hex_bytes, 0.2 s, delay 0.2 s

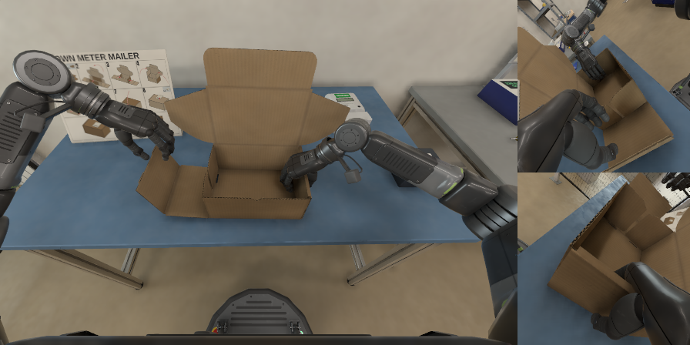R 118 504 346, 3 100 2, -100 3 0, 26, tips 15 26 124, 21 67 125, 4 67 125, -13 68 122, -28 70 109. L -254 358 342, 8 100 0, -100 8 -1, 36, tips 15 -22 124, 21 -72 125, 4 -72 125, -13 -72 121, -27 -74 109. Base. Head 0 50. Camera 1402, 0 78 63, 100 0 0

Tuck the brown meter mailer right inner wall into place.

800800800800800800BA4800800800800800800800800800800800800800800800803A4B8228177F8801A15800800800800800800800800800800800800800800800800800800800800
